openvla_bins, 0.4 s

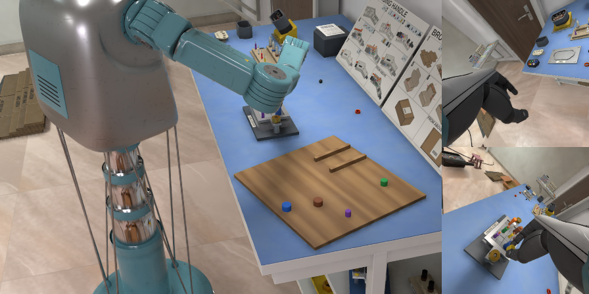R 171 -141 1795, 7 85 52, -24 -49 84, 2, tips 15 34 125, 16 58 126, 7 44 66. L -341 -502 2204, 8 85 52, -35 52 -78, 26, tips 15 -18 124, 15 -75 125, 7 -43 74. Base. Camera 949, -8 -85 -52

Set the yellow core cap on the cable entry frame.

118 108 174 128 138 133 0 128 128 128 128 128 128 128 128 128 128 128 128 128 128 128 70 128 128 128 128 128 128 128 128 128 128 128 128
